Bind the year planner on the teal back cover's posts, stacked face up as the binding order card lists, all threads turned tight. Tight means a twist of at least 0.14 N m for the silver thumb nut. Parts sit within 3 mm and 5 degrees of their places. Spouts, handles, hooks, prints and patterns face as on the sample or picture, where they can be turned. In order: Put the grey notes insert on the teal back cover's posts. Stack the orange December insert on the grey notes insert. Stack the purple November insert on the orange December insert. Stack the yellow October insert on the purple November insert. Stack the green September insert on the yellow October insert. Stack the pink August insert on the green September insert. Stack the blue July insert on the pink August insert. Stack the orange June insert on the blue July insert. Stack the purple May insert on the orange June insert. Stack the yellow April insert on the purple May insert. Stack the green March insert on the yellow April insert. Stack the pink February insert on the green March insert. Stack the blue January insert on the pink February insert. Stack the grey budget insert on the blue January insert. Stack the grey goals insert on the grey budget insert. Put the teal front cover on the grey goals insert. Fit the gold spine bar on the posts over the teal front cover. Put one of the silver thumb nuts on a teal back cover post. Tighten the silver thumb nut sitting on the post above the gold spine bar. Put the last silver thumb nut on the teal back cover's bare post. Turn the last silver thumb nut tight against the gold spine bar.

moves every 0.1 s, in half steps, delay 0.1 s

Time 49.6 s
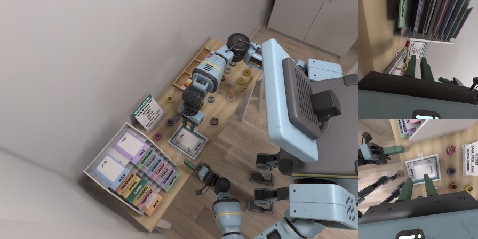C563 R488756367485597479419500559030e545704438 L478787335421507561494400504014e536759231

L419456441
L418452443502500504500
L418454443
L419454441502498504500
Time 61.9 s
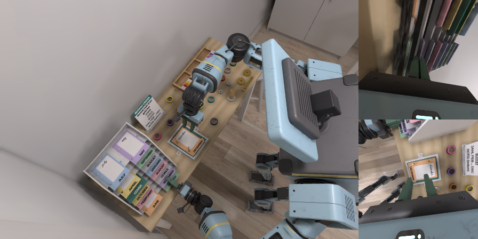C563 R488756367485597479419500559030e545704438 L457795317419500559500400500002e538759228

L514500488
L531498476e514488476
L550498463e527482460
L567496451e539480447
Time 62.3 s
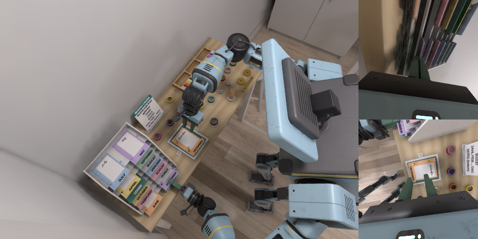C563 R488756367485597479419500559030e545704438 L462795313419500559500400500002e540758225

L579496442e546476442
L583496440
L583496440
L581494452
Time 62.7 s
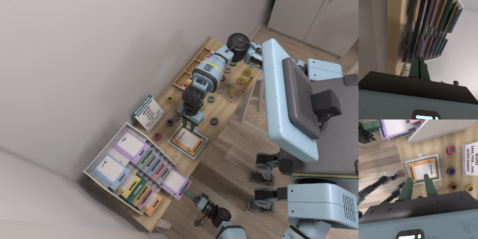C563 R488756367485597479419500559030e545704438 L477794303419500559500400500002e549753212

L581488472
L583482501
L582476531e512502494
L579472552e499516507
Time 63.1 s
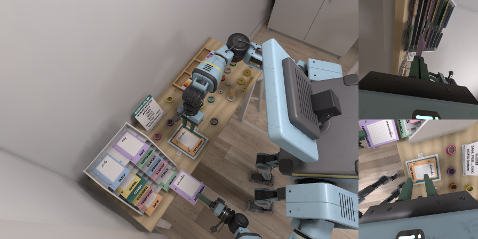C563 R488756367485597479419500559030e545704438 L497791298419500559500400500002e558748205

L574470561
L560474573
L539480587
L514488595
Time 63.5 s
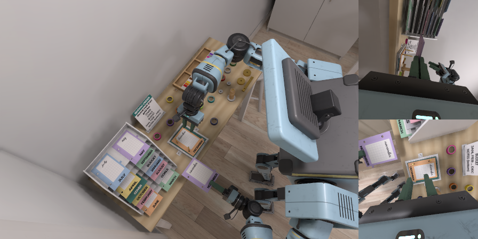C563 R488756367485597479419500559030e545704438 L512786312419500559500400500002e558754208

L489494598e455560579
L472498597501500498500e450550586
L461502594e455542587
L456506592e460536586
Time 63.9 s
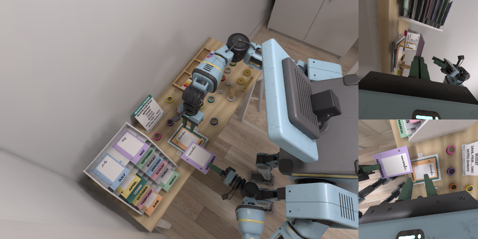C563 R488756367485597479419500559030e545704438 L509784334419500559500400499002e549767224

L453504593e462528587
L456504588e464520584
L458504579
L466504562
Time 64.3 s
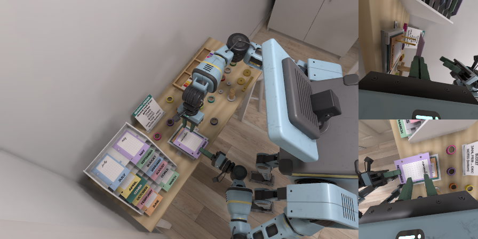C563 R488756367485597479419500559030e545704438 L499786353419500559500400499002e541774243

L479502542
L490504523
L495506509
L499506502
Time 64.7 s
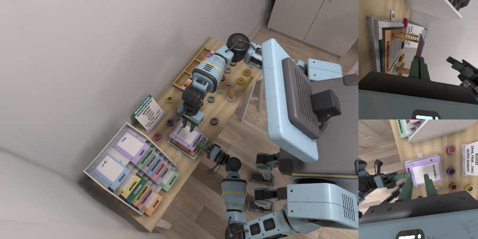C563 R488756367485597479419500559030e545704438 L494786361419500559500400499002e538776253

hold
hold
hold
L502504494500502500500
L503508492500506500500
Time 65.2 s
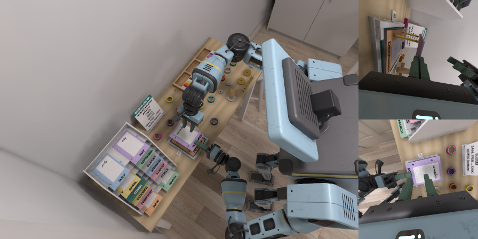C563 R488756367485597479419500559030e545704438 L494787361419500559500400499002e538776253

L504514495
L501520498
L502528501497500498500
L502534501495500493500e499502504
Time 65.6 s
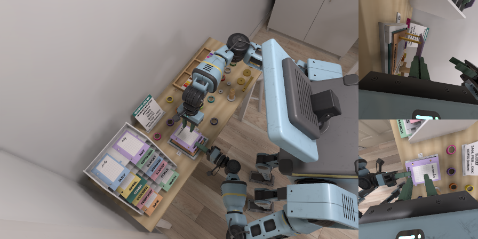C563 R488756367485597479419500559030e545704438 L495791360421500561500400500002e539776251

L502542501495500491500e499502504
L500548500491502488504
L502538501493502489500
L502520501497500495500
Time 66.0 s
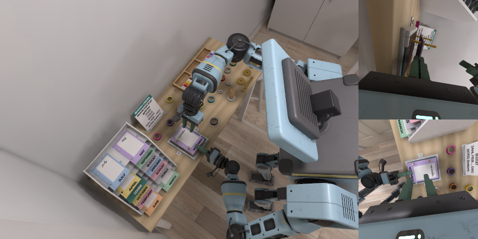C563 R488756367485597479419500559030e545704438 L495799360421507561494400504002e540777252

L502510501
hold
L500500500
L500500500
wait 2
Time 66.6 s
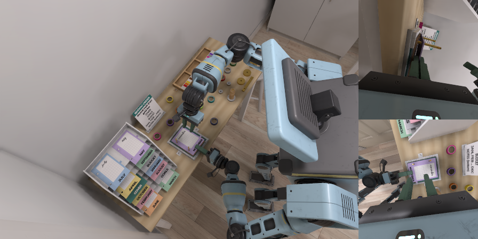C563 R488756367485597479419500559030e545704438 L495801360421509561493400505002e540777253

L500500500500502500510
L500500500500502500507
L500502500500500500500
hold
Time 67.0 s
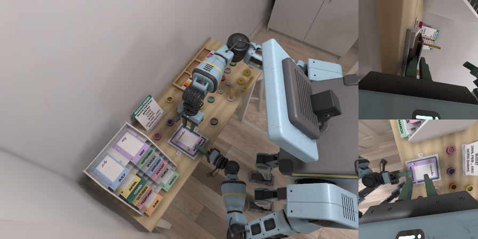C563 R488756367485597479419500559030e545704438 L495800360421508561493400505008e540777252

L505502497
L516502490
L528502474
L539500457
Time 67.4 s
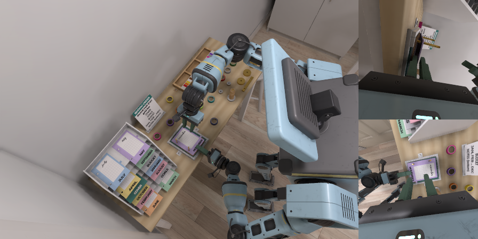C563 R488756367485597479419500559030e545704438 L497800359421508561493400505008e541778252

L523496445e512486449
L487486442e498470445
L451480436502500501505e492458443
L433478430e491454440
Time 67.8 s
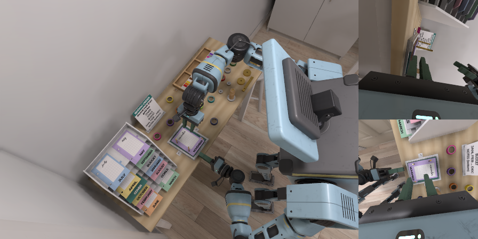C563 R488756367485597479419500559030e545704438 L498799347421508561493400505009e543775241

L424476425502500504500e496452441
L423474424502498504500e498452445
L423472424502498504500e500454452
L424476425e503458454
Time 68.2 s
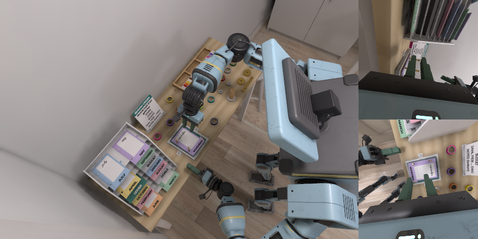C563 R488756367485597479419500559030e545704438 L482793331420506560495400503013e542764229

L423474424502500504500e505460461
L425474423503498502500e506464467
L424474425503498502500e504468472
L424476425502498504500e502472478
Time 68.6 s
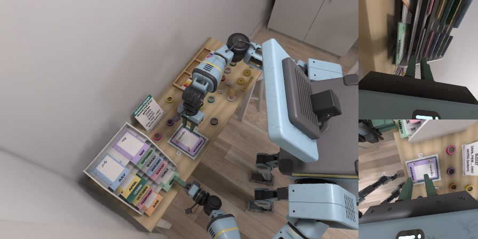C563 R488756367485597479419500559030e545704438 L466788314420503560497400501013e543756220

L421476425502500504500
L420476427502500504500
L421482435
L420484447502498501500
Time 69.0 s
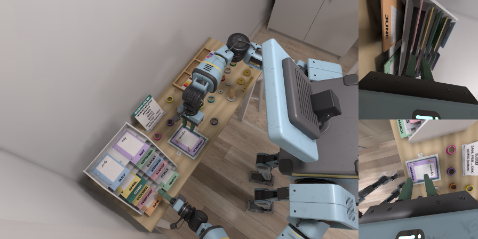C563 R488756367485597479419500559030e545704438 L449783298420501559500400500013e543751216

L430490463
L452494480
L473498492
L490500497
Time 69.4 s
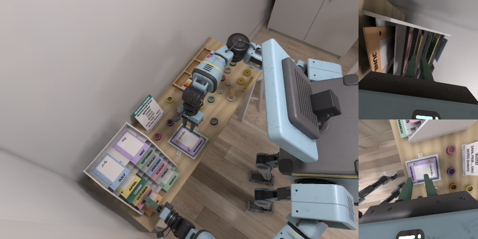C563 R488756367485597479419500559030e545704438 L436780291419500559500400500013e538748219

hold
hold
L487506510
L474510517
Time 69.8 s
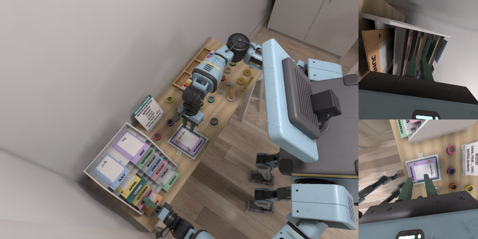C563 R488756367485597479419500559030e545704438 L435780290419500558500400500013e538748220

L469508524500502500500
L471504521
L483500512
L495500503
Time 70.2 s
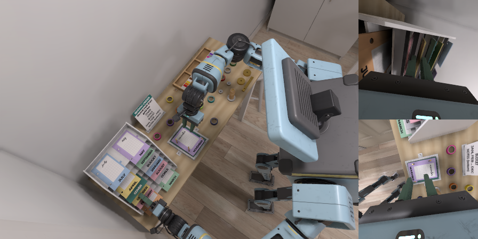C563 R488756367485597479419500559030e545704438 L428782295419500559500400500013e533749226

hold
L500500500500500500496
L500500500
L500500500500500500496
L500500500500500500497
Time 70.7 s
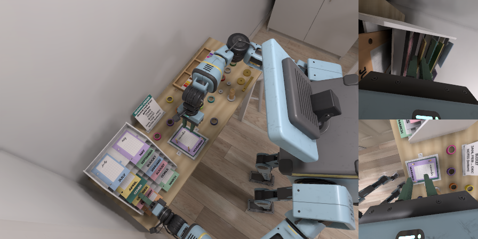C563 R488756367485597479419500559030e545704438 L428782295419500559500400500008e532749227

hold
L501502498500500500497
hold
hold
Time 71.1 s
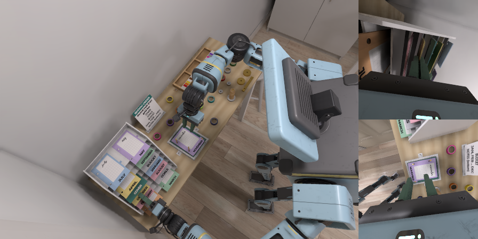C563 R488756367485597479419500559030e545704438 L428781295419499559500400500002e532749227

L501504498500498497504
L511502493e506494489
L525502481501500498500
L546500465
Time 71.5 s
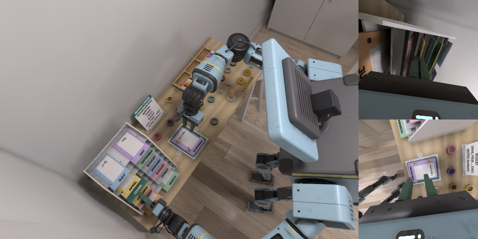C563 R488756367485597479419500559030e545704438 L429781295419500559500400500002e533749226

L564500451500500500500
L580498441
L587496438
L585494440
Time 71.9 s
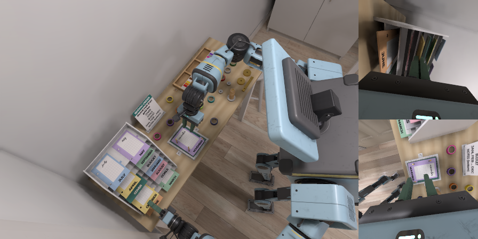C563 R488756367485597479419500559030e545704438 L442782285419500559500400500002e543746214

L582492447e555458446
L577494474
L572496508
L568498546
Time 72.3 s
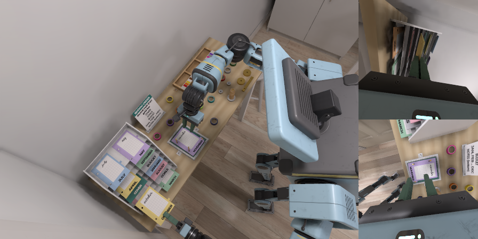C563 R488756367485597479419500559030e545704438 L460781275419500559500400500002e555739203

L564498573
L563498585
L564498586500500500500
L564498586e484530520
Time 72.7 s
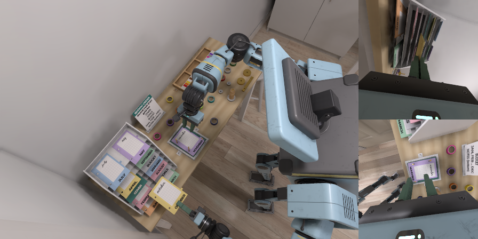C563 R488756367485597479419500559030e545704438 L474780289419500559500400500002e557741203

L564498586500500500500e478534528
L562498587e476544534
L559502590e475554541
L551504594e472560555
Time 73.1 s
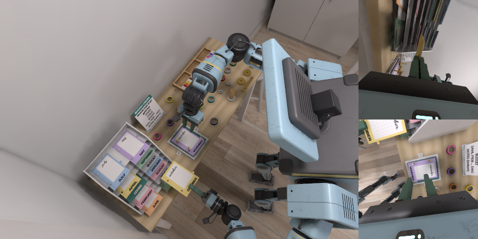C563 R488756367485597479419500559030e545704438 L488780307419500559500400500002e553749208

L543504597500500500500e470562568
L529508602e465564580
L517510605e465562590
L503512606e467556596
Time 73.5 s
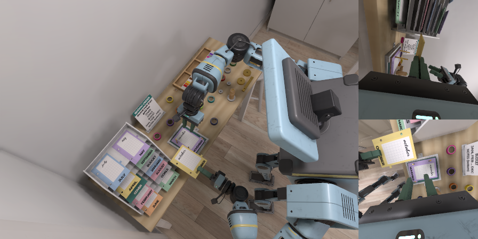C563 R488756367485597479419500559030e545704438 L497782329419500559500400500002e546763222

L494514605e471546599
L486514599e474536594
L485514587e480526586
L487510561
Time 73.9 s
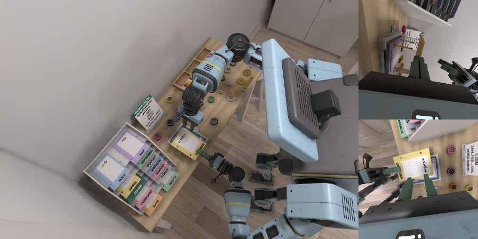C563 R488756367485597479419500559030e545704438 L496784351419499559500400499002e540773243

L492508537
L496506518
L499506504
L500504500
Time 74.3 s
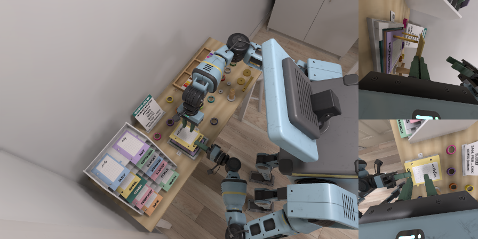C563 R488756367485597479419500559030e545704438 L494786361419499559500400500002e538776253

L501504498
hold
hold
hold
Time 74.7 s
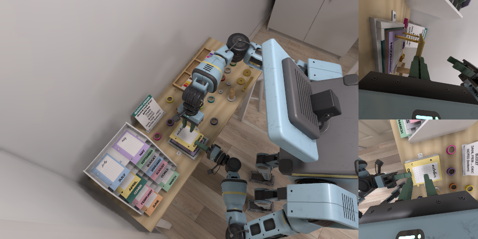C563 R488756367485597479419500559030e545704438 L495787361419500559500400500002e539776253

L501502498500504500500
L503506500500506500500
L503512500
L502522501500502500500
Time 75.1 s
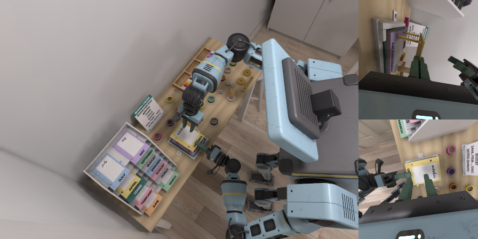C563 R488756367485597479419500559030e545704438 L495788361421500561500400500002e539776252

L500538500497502495500
L502548501493502489500
L502550501491500488500e499502504
L502544501493500487504
